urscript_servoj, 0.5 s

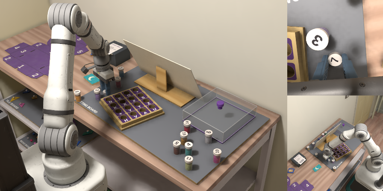R joints -30 27 112 0 41 40, 478 246 25, 0 0 -100, 16 99 0, 27. Torso joints 434. Base. Camera -397 -885 996, 57 58 -58, 68 -73 -5
servoj([-0.5320, 0.4725, 1.9572, -0.0035, 0.7164, 0.6950])
rq_move(192)
set_torso([0.434])
set_base([0.000, 0.000, 0.0000])

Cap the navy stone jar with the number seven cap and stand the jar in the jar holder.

servoj([-0.4993, 0.3666, 1.8471, -0.0030, 0.9325, 0.6614])
rq_move(220)
